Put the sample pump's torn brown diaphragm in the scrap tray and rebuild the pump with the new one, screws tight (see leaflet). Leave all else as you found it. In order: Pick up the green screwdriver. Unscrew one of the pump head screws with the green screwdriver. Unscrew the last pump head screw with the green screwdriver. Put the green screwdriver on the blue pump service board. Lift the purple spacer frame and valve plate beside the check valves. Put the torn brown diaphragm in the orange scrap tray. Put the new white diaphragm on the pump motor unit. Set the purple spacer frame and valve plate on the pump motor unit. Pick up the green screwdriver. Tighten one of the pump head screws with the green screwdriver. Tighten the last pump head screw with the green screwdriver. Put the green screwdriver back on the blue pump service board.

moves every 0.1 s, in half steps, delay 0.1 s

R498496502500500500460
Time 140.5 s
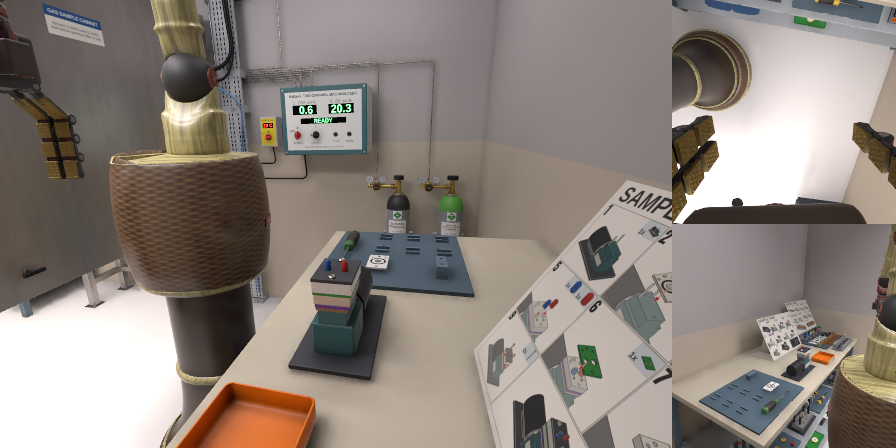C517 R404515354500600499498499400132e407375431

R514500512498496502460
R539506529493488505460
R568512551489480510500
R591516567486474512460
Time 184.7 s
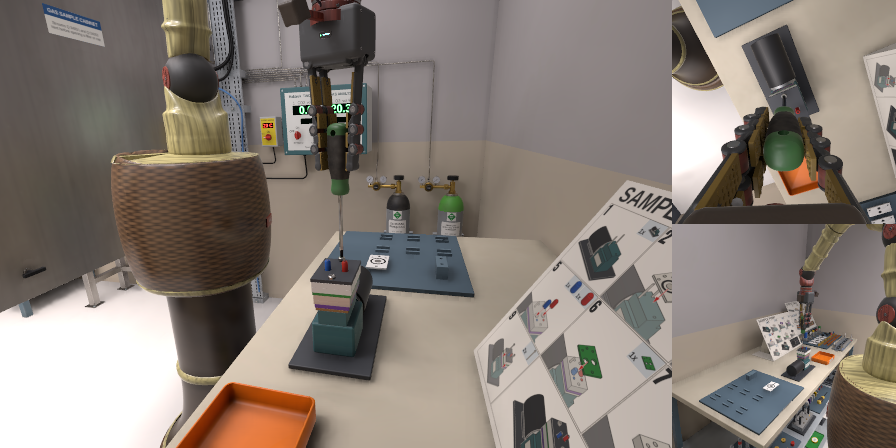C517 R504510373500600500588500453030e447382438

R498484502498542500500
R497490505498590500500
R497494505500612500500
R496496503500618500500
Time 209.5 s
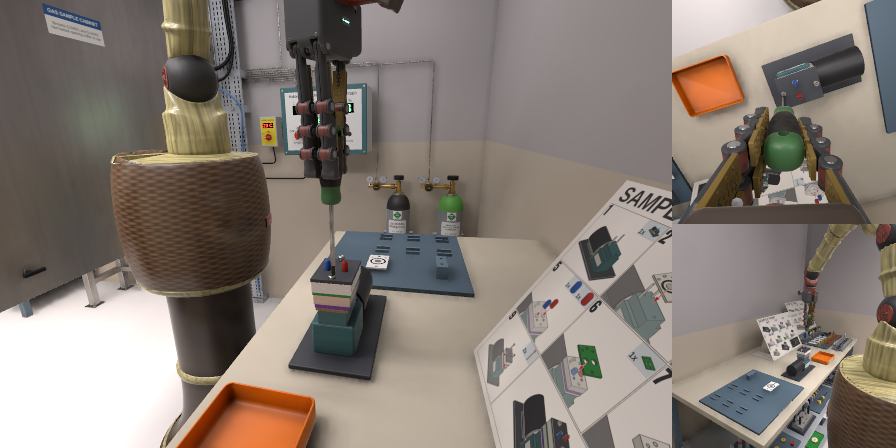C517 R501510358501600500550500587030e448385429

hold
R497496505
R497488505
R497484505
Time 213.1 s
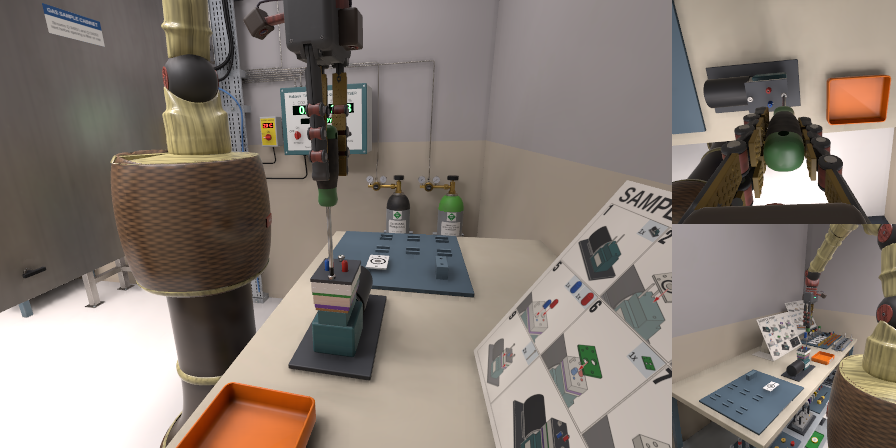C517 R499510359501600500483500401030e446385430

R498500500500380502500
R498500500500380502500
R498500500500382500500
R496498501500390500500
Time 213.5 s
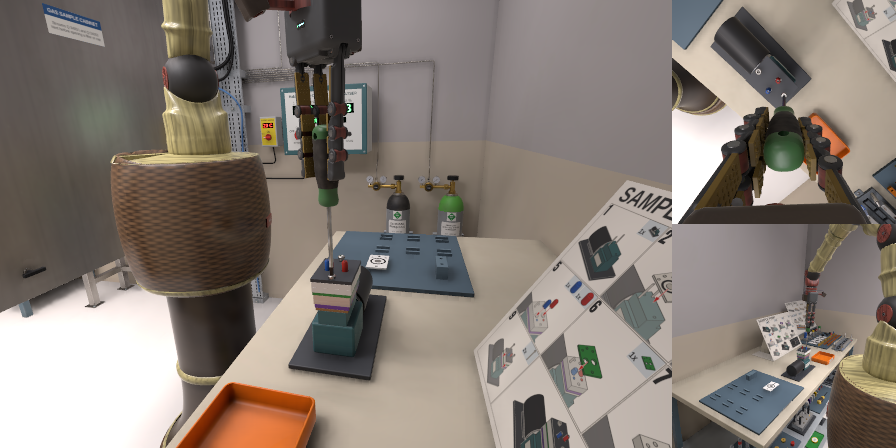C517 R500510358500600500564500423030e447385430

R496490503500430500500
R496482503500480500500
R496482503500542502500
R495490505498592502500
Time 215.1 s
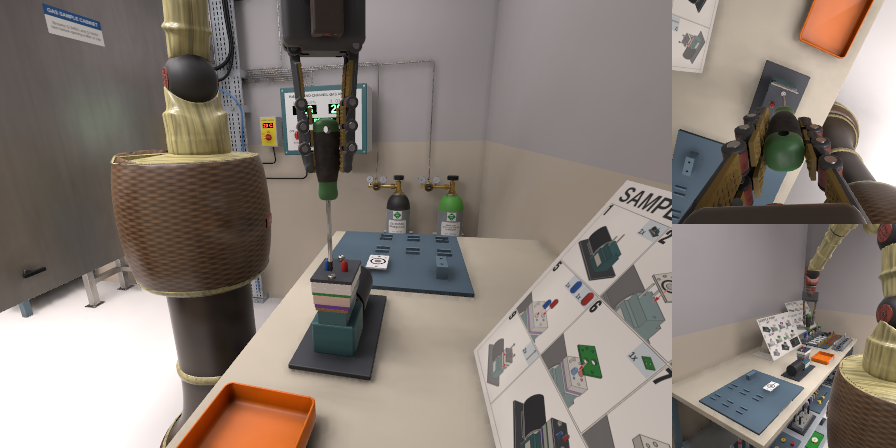C517 R500508359500600500400500493030e446384431

R500496502500618500500
R500496502500618502500
R500496502500618502500
R500496500498618500500
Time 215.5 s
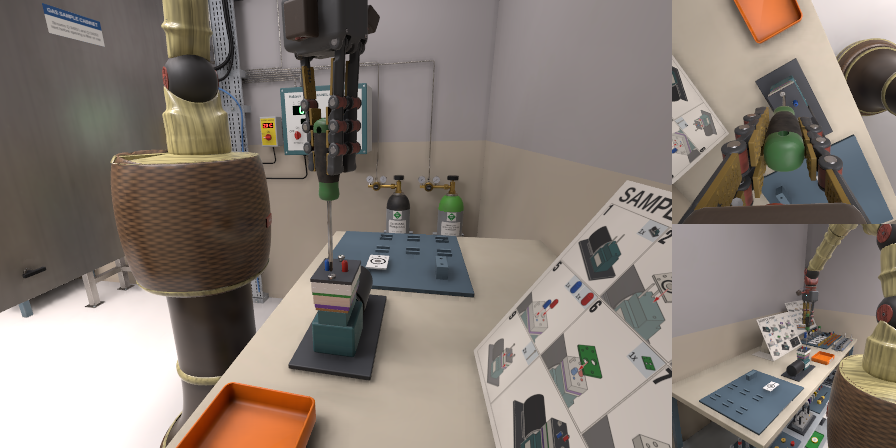C517 R500509359500600501430499572030e447384431

R498494500498618500500
R498494500498616500500
R498496498500616500500
R498498498500610500500
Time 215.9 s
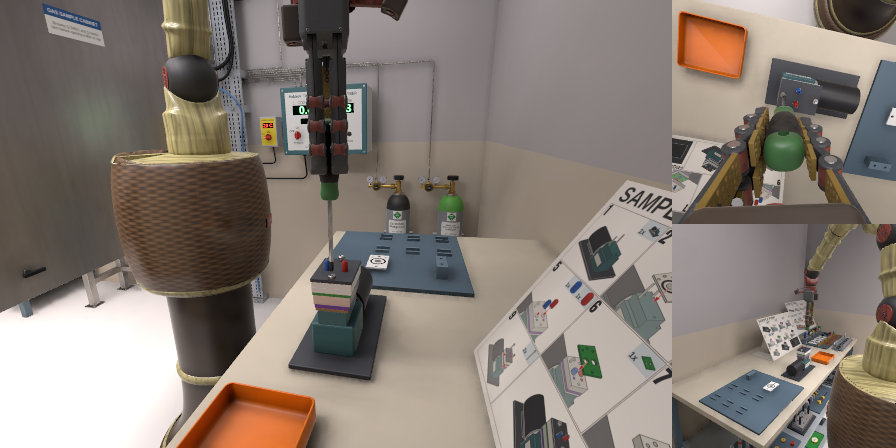C517 R501508359500600500509500600030e447384431

R498504500500570500500
R498510502498526500500
R497508505
R497502505500500500500
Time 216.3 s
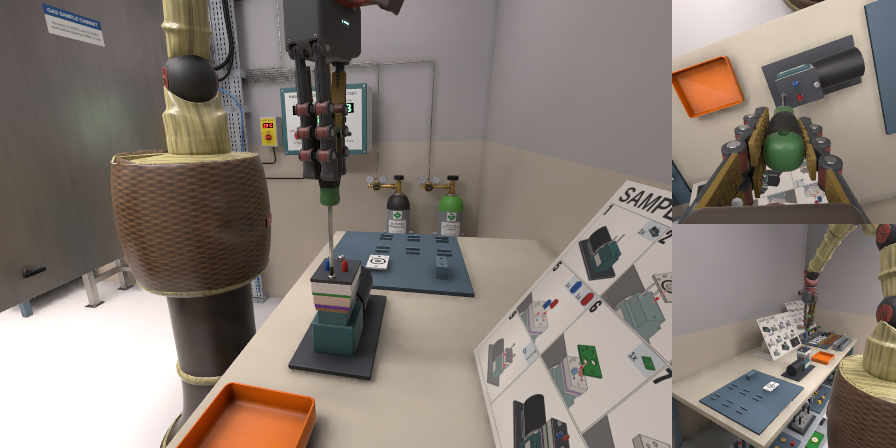C517 R501510358500600500549500587030e447385430

hold
hold
R499500504500452500500
R499502504500404500500
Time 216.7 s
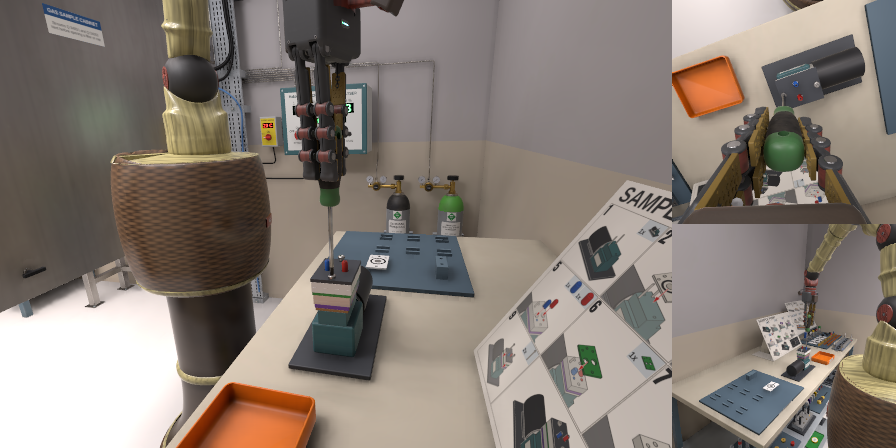C517 R501510358500600500546500589030e447385430

R497502507500382500500
R497502507502380500500
R495502507502380500500
R495502507502380500500
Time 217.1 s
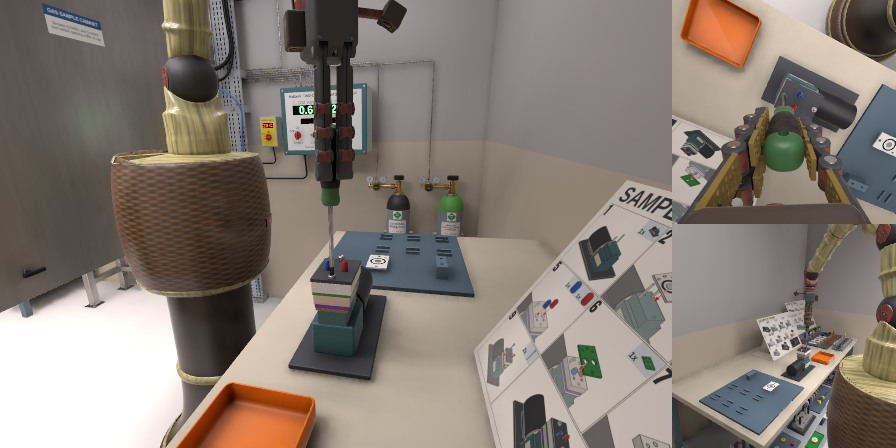C517 R501510359500600500465500594030e448385430

R493502507502380500500
R493502507500380500500
R493500505502382500500
R493500505502382500500
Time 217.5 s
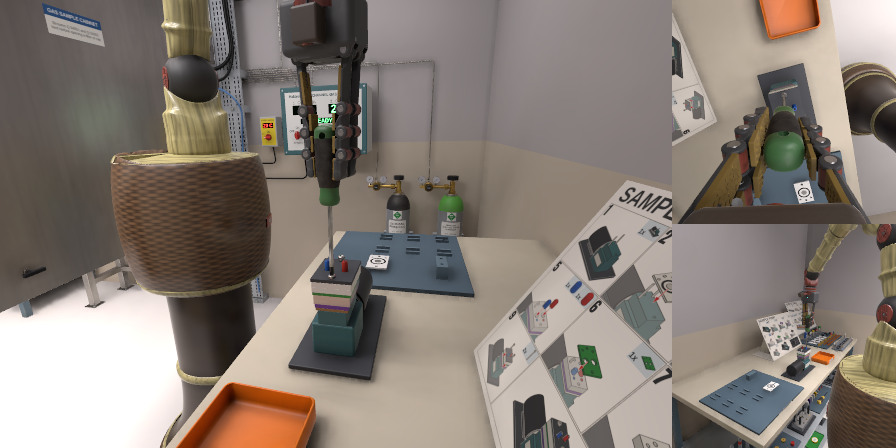C517 R500510359501600499406501533030e447385430

R494500503502380500500
R494500503500380500500
R494500503500380500500
R494500503500380500500
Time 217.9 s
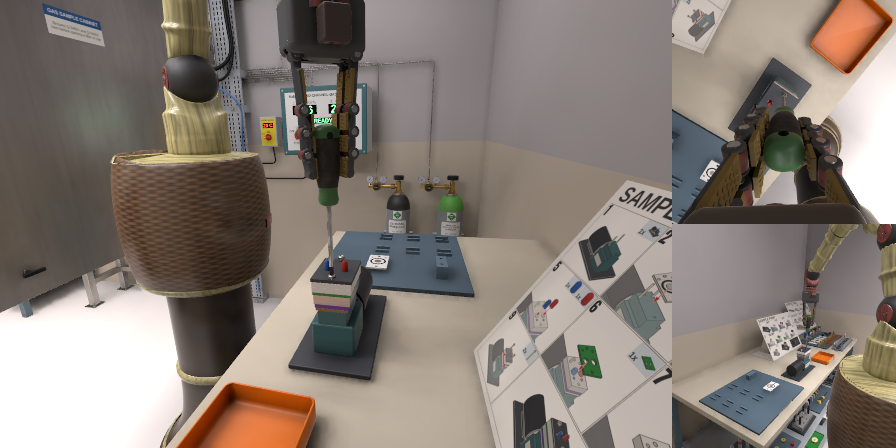C517 R500510359501600500414501450030e447384430

R494500501500380502500
R494500501500380502500
R496500499500382500500
R496500501500382500500
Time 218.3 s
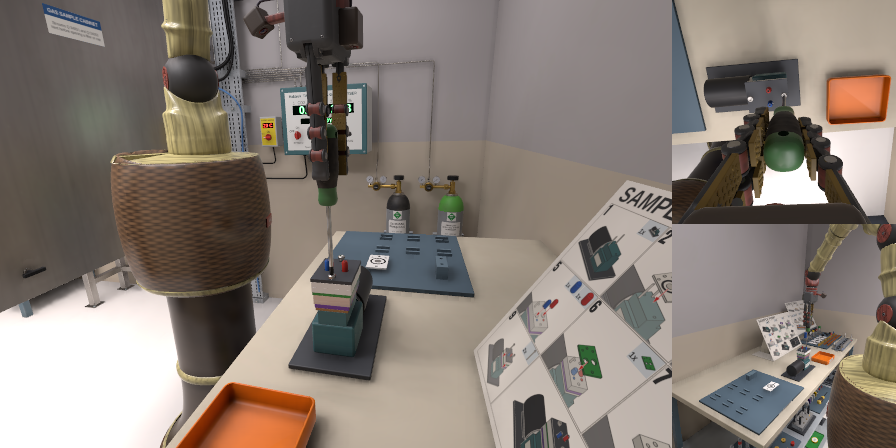C517 R499510359501600500483500401030e447384430

R496500501500380500500
R498500500500380500500
R498500500500380500500
R498500502500388500500
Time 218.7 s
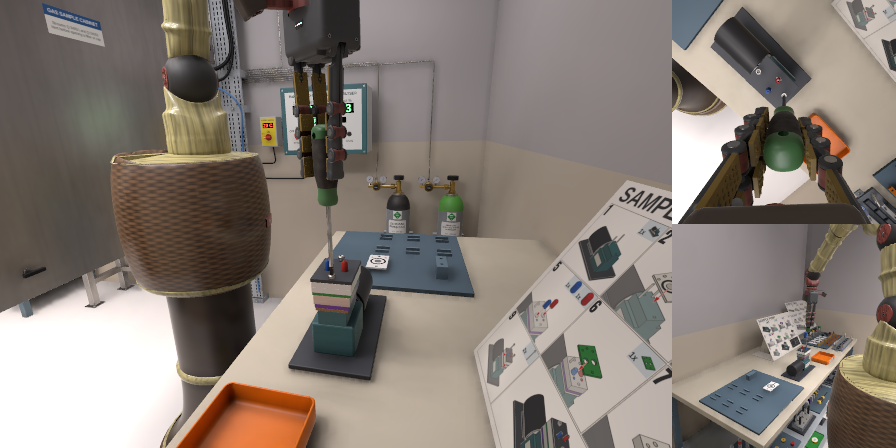C517 R500510358501600500564500423030e447385430

R498492502500428500500
R496484503498480500500
R495482505498542500500
R495488505500592500500
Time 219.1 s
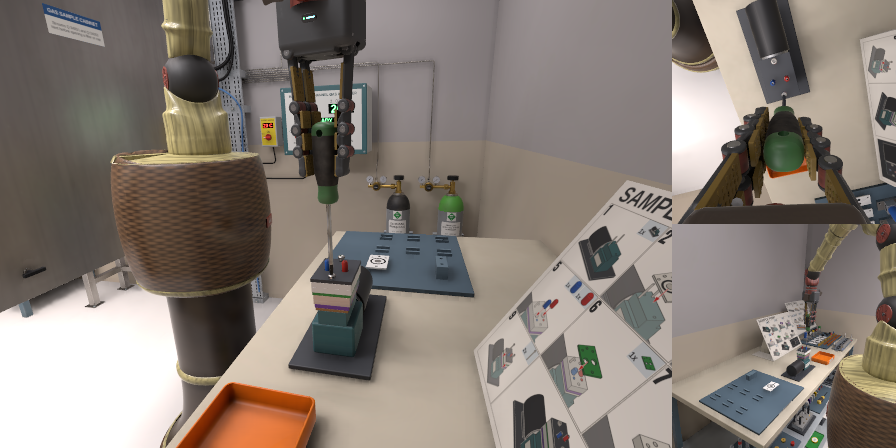C517 R500509358500600500587500451030e447384430

R495494505500614502500
R496496503500618502500
R499496504500618500500
R499496506500616500500
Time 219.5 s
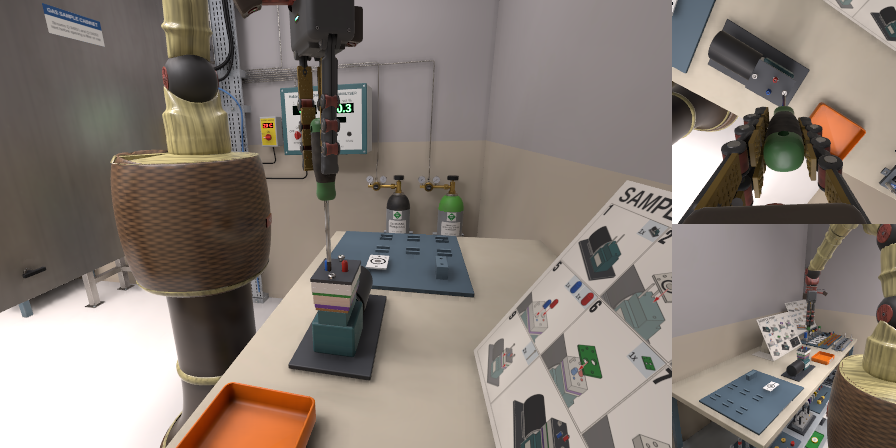C517 R499508358500600500523500403030e446384430

R497496507500616500500
R497496507500618500500
R499496504500618502500
R501496504500618502500
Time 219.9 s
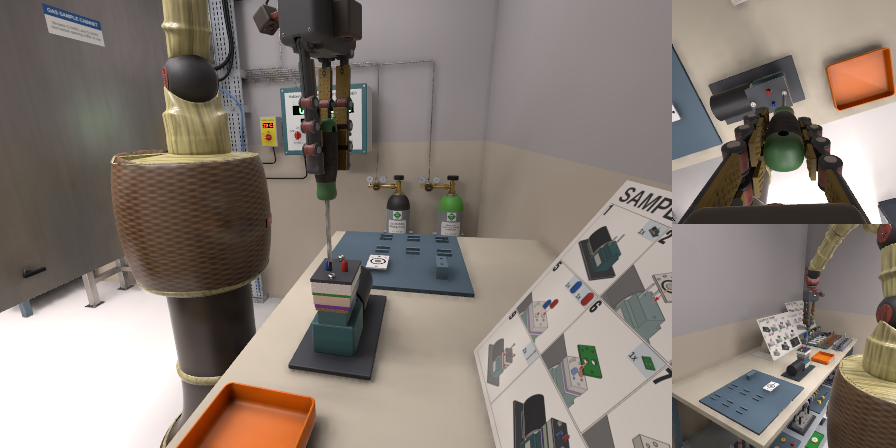C517 R499508359500600500441501419030e446384431

R501496504498618500500
R501496504498618500500
R501494504500618500500
R500494502500618500500
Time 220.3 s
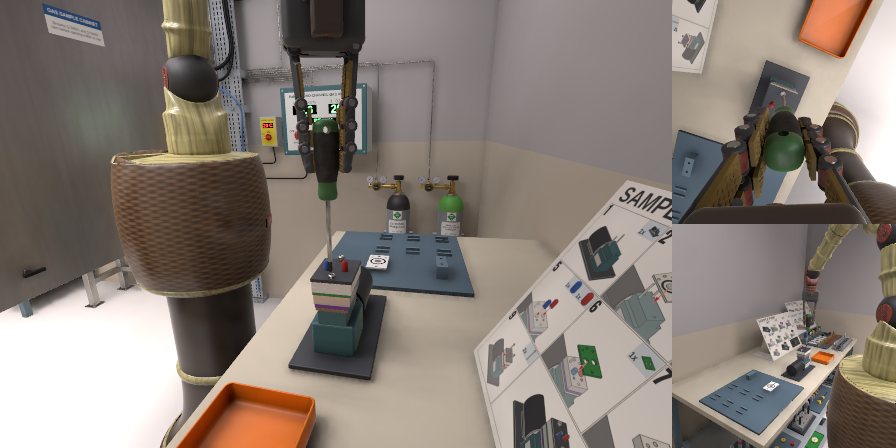C517 R500508359500600500400500493030e446384431

R500496500500616500500
R500496502500616500500
R500496502500618502500
R500496500498618502500
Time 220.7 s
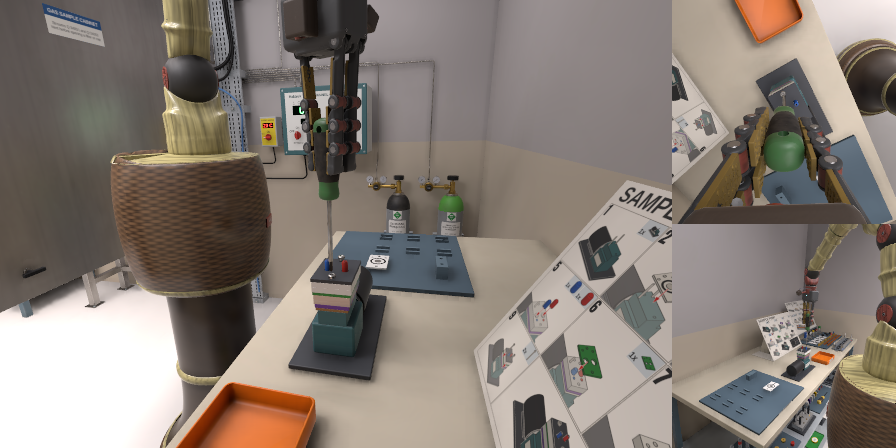C517 R500508359500600501430500571030e447384430

R500496500498618500500
R498496500498618500500
R496496501500618500500
R496498501500610500500
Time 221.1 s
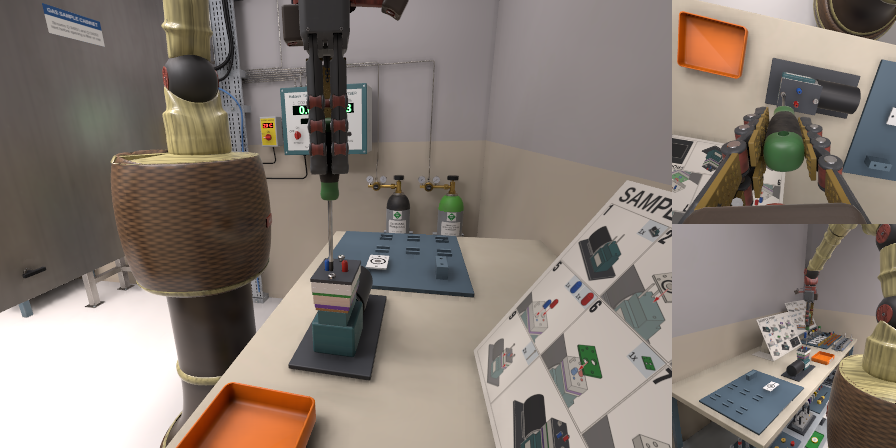C517 R501508359500600500510500600030e447384430

R498506500500570500500
R498512502
R498508502
R497502505500500500500
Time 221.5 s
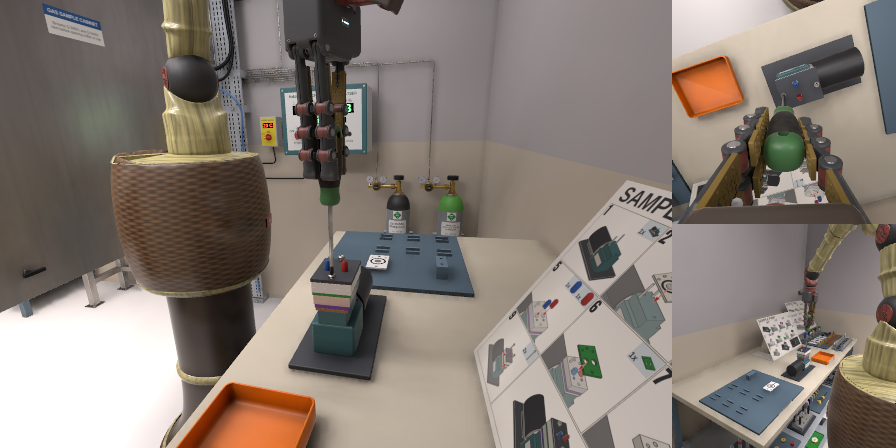C517 R501510358500600500549500587030e447385429

hold
hold
R497500505500452500500
R499502504500402500500
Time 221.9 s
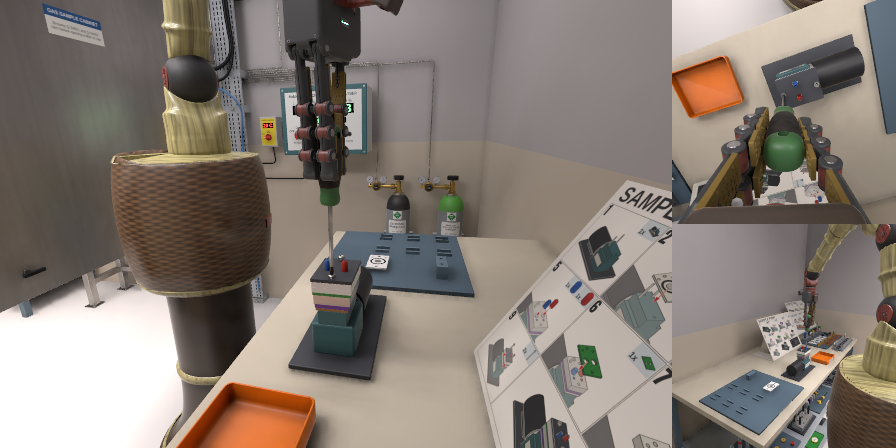C517 R501510358501600500547500588030e447385429

R497502507500382500500
R497502507500380500500
R495502507500380500500
R495500507500380500500
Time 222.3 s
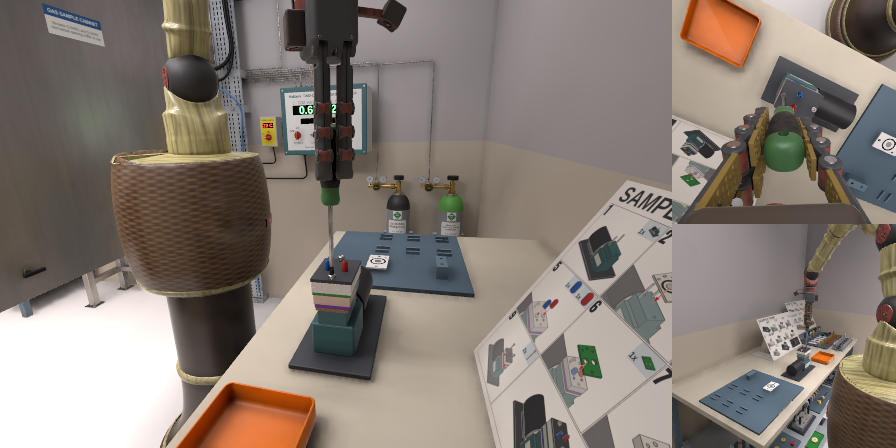C517 R501510359500600500464500593030e448385430

R495500505502380500500
R495500505502380500500
R493500505502382500500
R493500505500382500500
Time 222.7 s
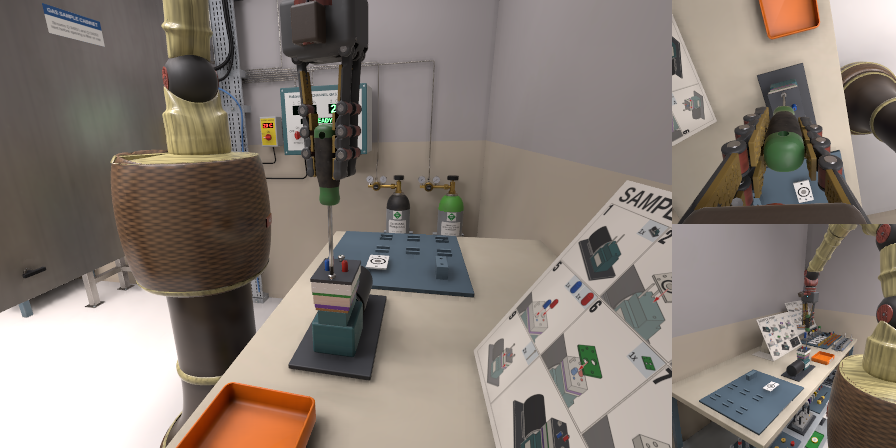C517 R500510359500600500406500533030e447385430

R493500505500380500500
R494500503502380500500
R494500501502380500500
R494500501502380502500
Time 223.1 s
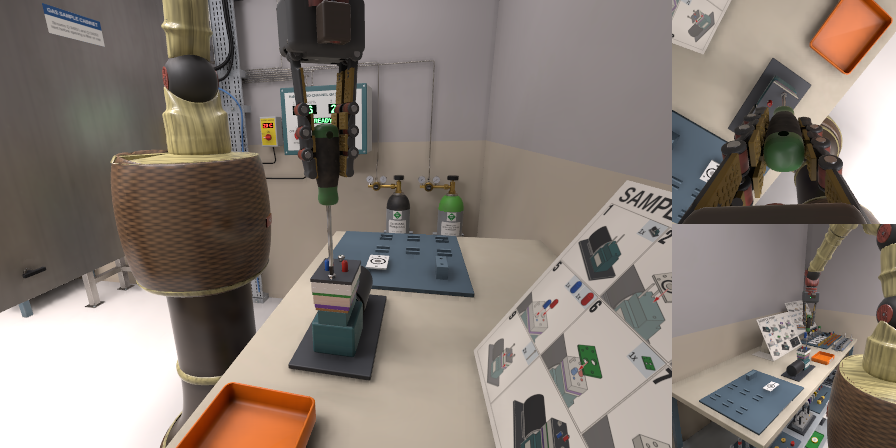C517 R500510359501600500413501450030e447384430

R494500503500380500500
R494500503500380500500
R496500501500380500500
R496500501500380502500
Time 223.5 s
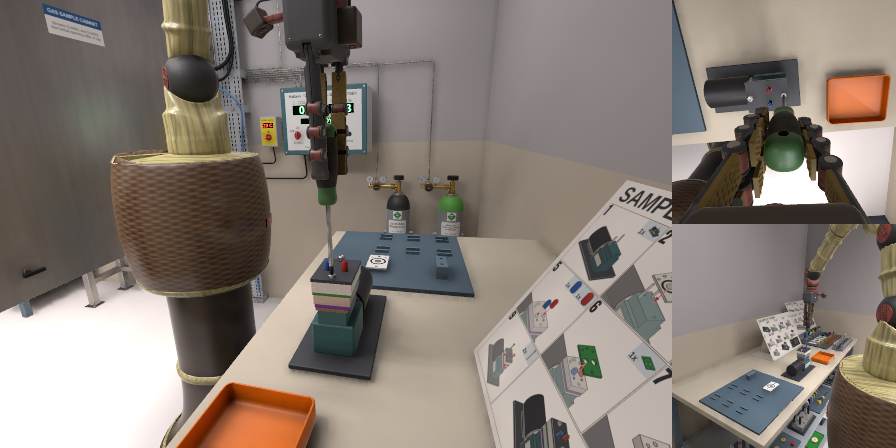C517 R499510359501600500483500402030e446384430

R498500500500380502500
R498500500500380502500
R498500500500380500500
R498500500500388500500
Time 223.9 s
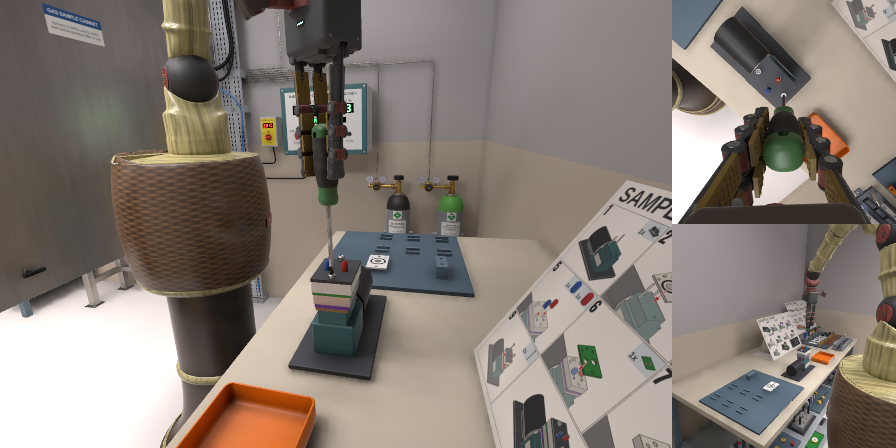C517 R500510358500600500564500423030e447384430

R496492503500428500500
R496484503500480500500
R495482505500542502500
R495488505500592502500
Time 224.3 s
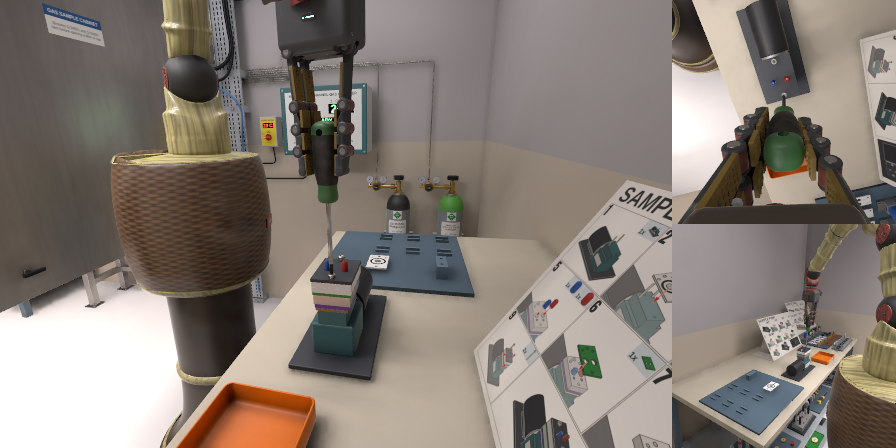C517 R500509358501600500587500451030e447384430

R497494505498614500500
R497496505498616500500
R497496505500616500500
R497496505500618500500
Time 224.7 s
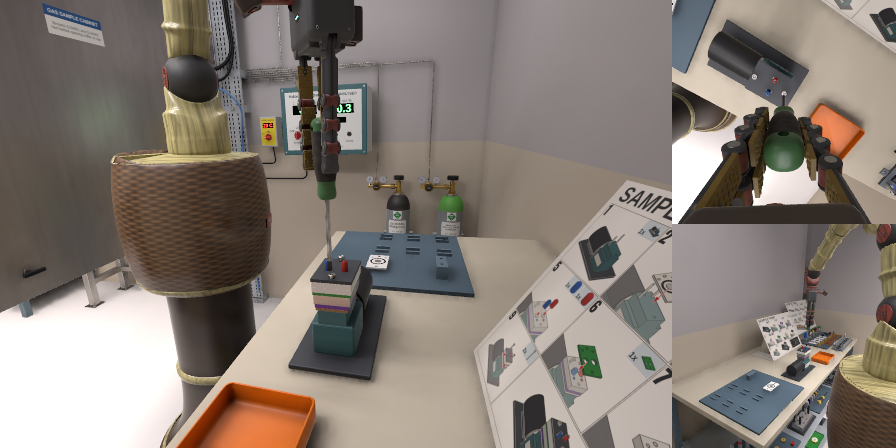C517 R499508359500600500524500403030e446383431

R499496504500618502500
R499496506500618502500
R499496506500618500500
R499496506500618500500
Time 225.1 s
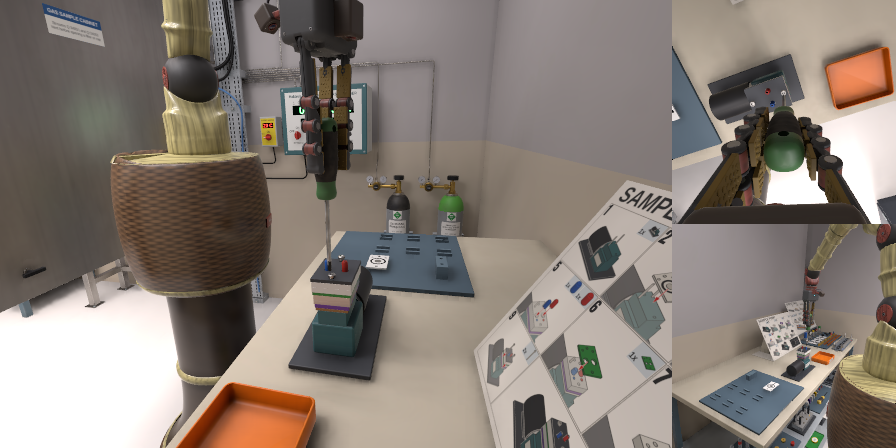C517 R499508359500600500441500419030e447384430

R499494504500618500500
R501496504498616500500
R502496502498616500500
R501496504500618500500
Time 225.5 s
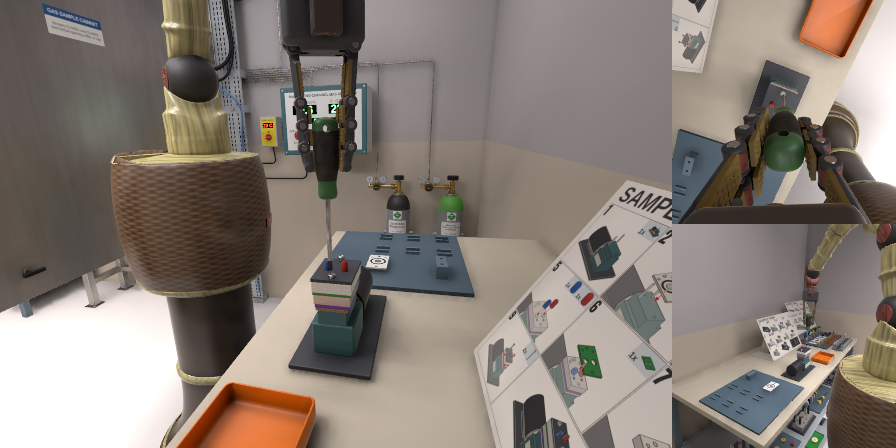C517 R500508359500600500400500492030e446383431

R500496502500618500500
R500496502500618500500
R500496500500618500500
R500494500500618502500
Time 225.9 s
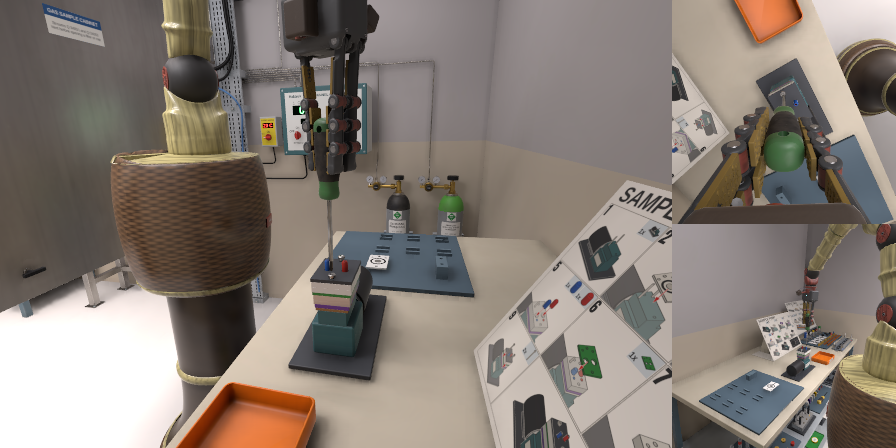C517 R500508359501600500430500572030e447384431

R498496500500618502500
R498496500498618500500
R498496500498618500500
R498496500498610500500
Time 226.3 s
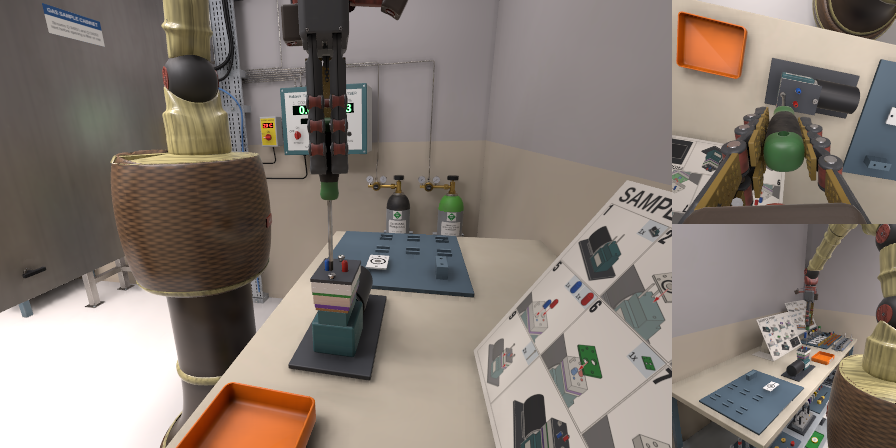C517 R501508359500600500510500600030e447384430

R496504501500568500500
R496512503500526500500
R498510502
hold
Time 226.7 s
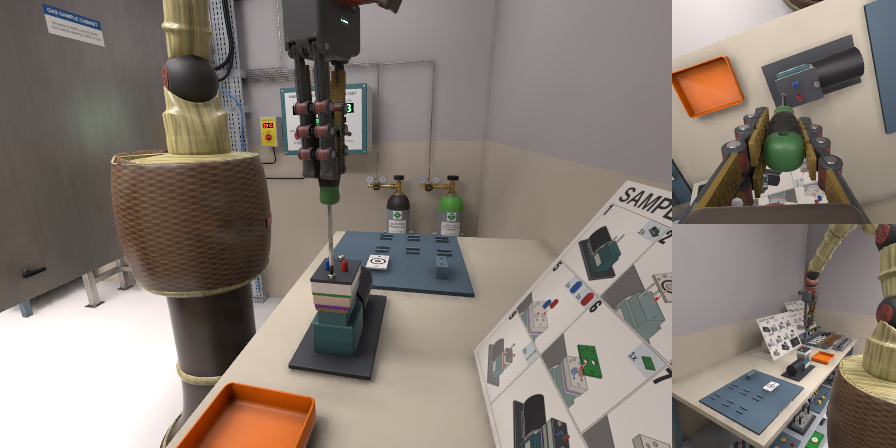C517 R501510358501600500550500587030e447384430

Re504520497
hold
hold
R497500505500450500500
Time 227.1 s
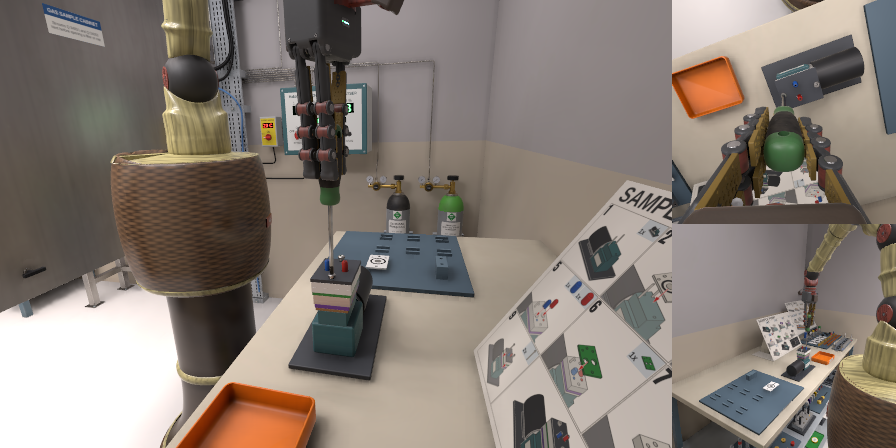C517 R501510358500600500550500587030e447385430

R497502505500402500500
R497502507500382500500
R497502507500382500500
R497500507502382500500
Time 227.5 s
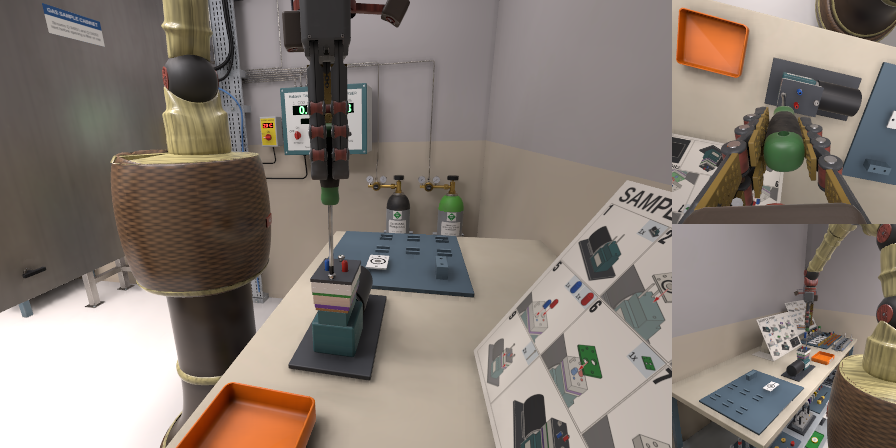C517 R501510359500600500486500599030e447385430

R495500505502380500500
R495500505502380498500
R493500507502380498500
R493500507500380500500
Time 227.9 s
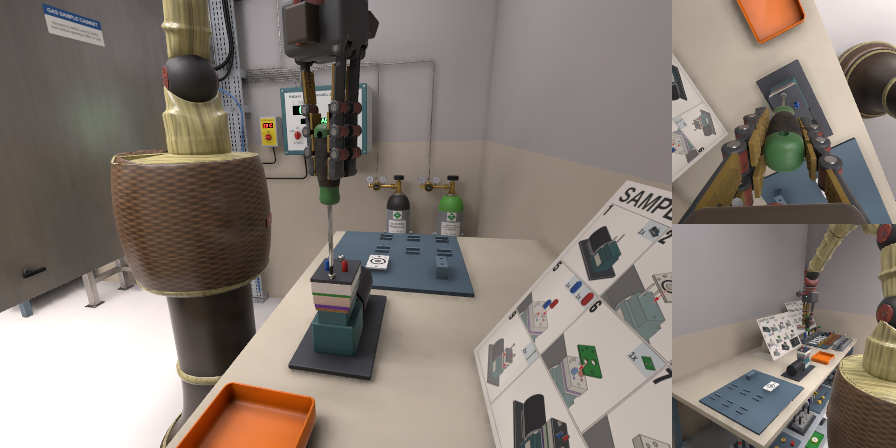C517 R500510359500600500415500553030e447385430

R495500505500380500500
R495500505502380500500
R494500503502380500500
R492500503502380500500
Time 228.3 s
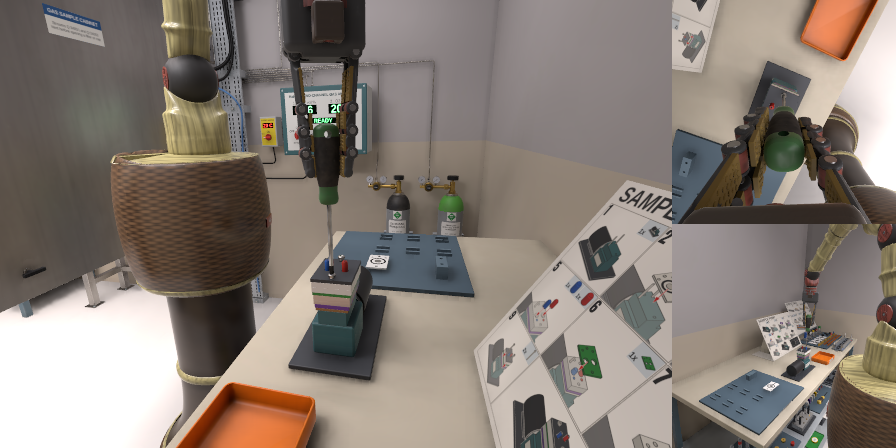C517 R500510359501600499405500469030e447385431

R494500503502380500500
R494500503500380502500
R494500503500380502500
R494500501502380502500
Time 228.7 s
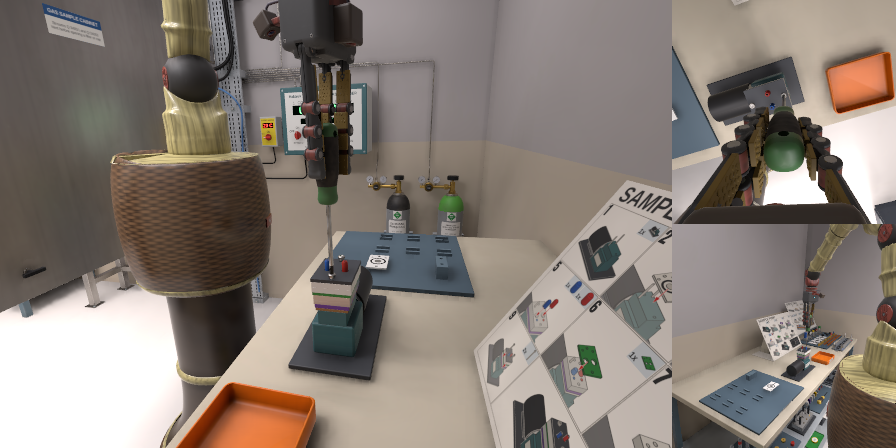C517 R500510359501600499462500407030e446384431

R496500501502382502500
R496500501502382502500
R496500503500380500500
R496500503500380500500
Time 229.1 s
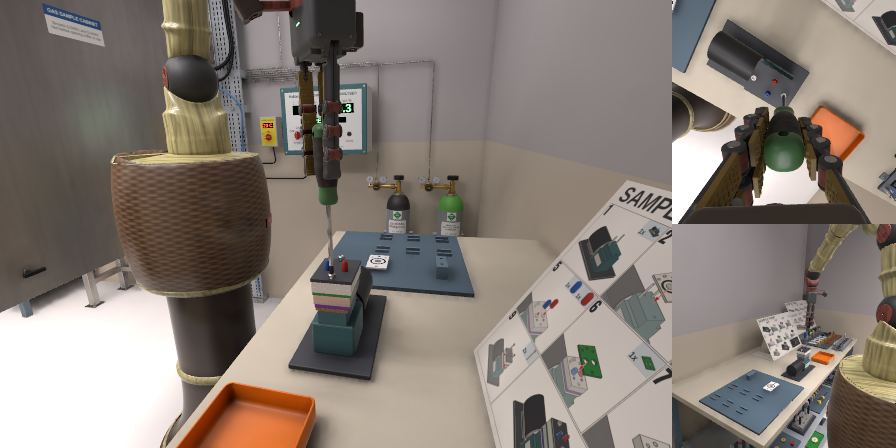C517 R500510358501600500546500411030e447385430

R496498503500388500500
R496492503500428502500
R496484503500480502500
R495482505500544502500
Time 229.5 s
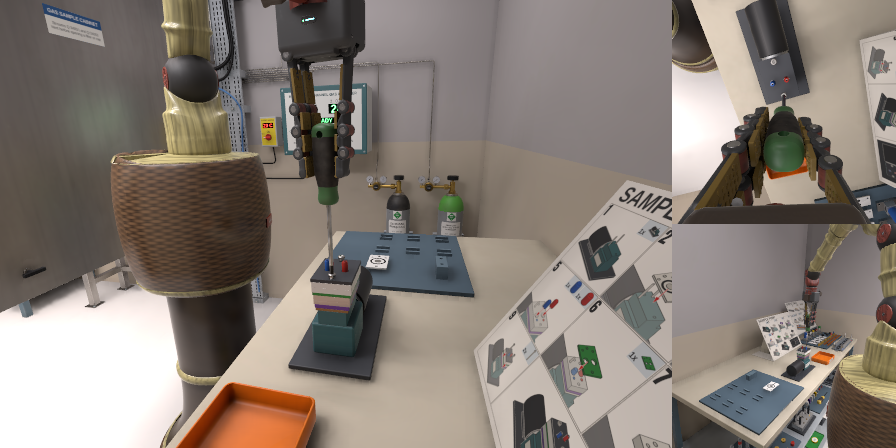C517 R500510358501600500590499456030e447385430

R495488505500592502500
R497494505498614500500
R499496504498616500500
R497496505500616500500
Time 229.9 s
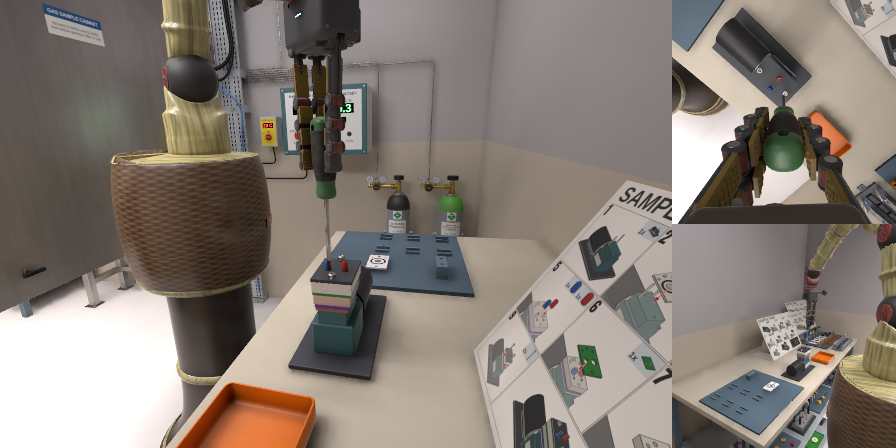C517 R499508358500600500544500410030e446384431

R497496505500618500500
R497496505500618502500
R499496506500618502500
R501496506500618500500
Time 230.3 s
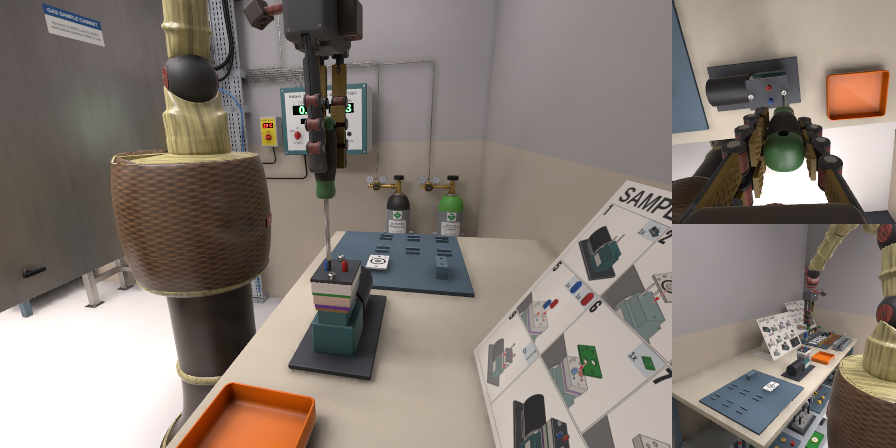C517 R499508359500600500460500408030e446384431

R501496506498618500500
R499496504498618500500
R499496504500616500500
R500496502500616500500
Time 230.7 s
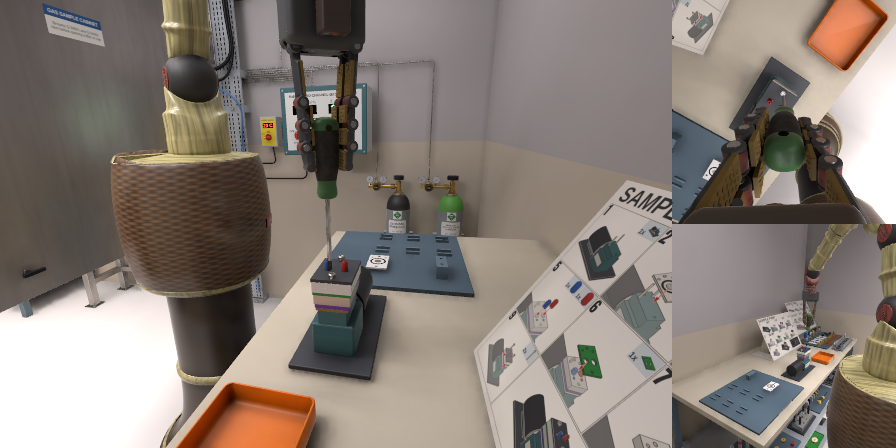C517 R500508359500600500404500472030e446384431

R500496502500618500500
R502496502500618500500
R500496502500618500500
R500494500498618502500
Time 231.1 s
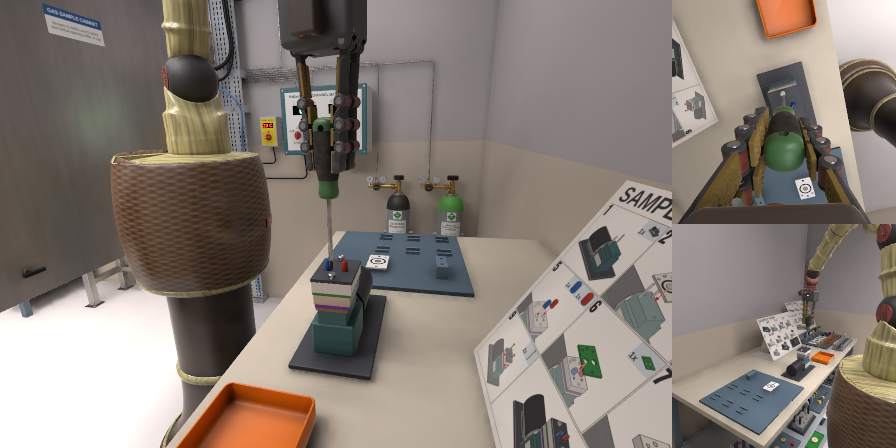C517 R500508359500600501416500555030e446384431

R498494500498618502500
R500496500498618500500
R498496500500618500500
R498496500500618500500
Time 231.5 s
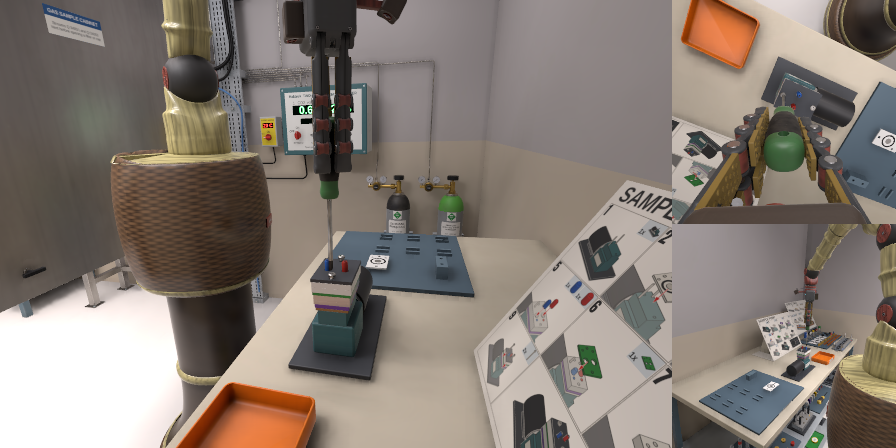C517 R501508359500600500488500599030e447384431

R498496498498610500500
R498504500498568500500
R496512503500526500500
R497510505
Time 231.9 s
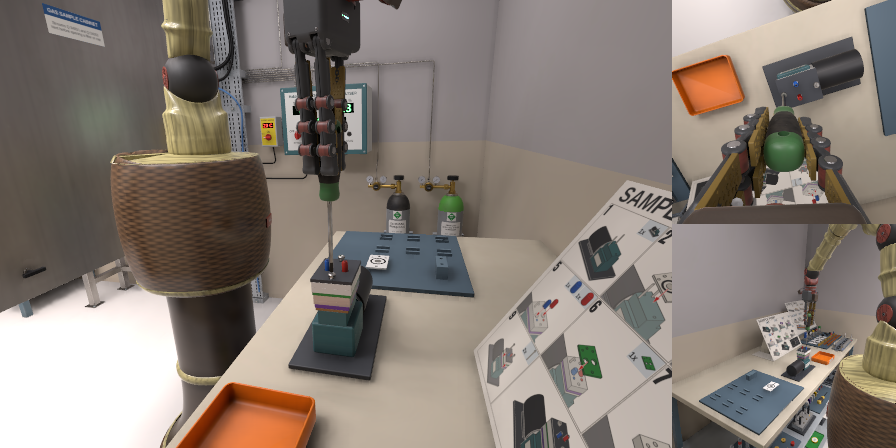C517 R501509358500600500549500587030e447384430

hold
hold
R497500505500450500500
R499502506500402500500
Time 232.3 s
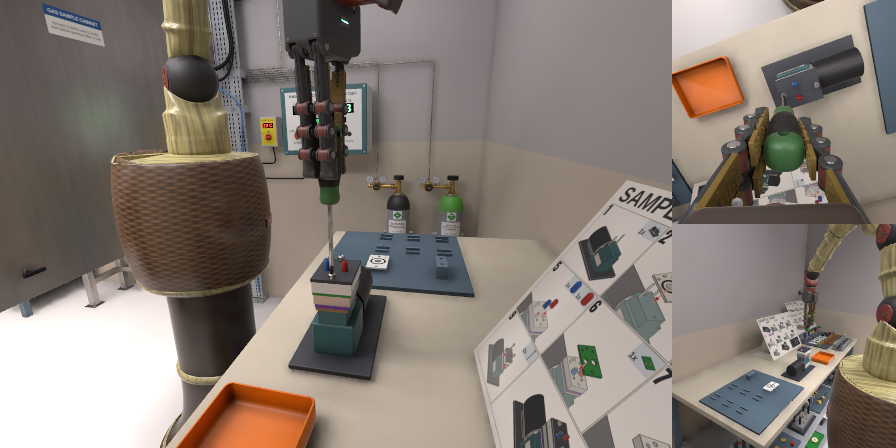C517 R501510358500600500547500588030e447385430

R497502507500382500500
R497500507500382500500
R495500507502380500500
R495500507502380500500
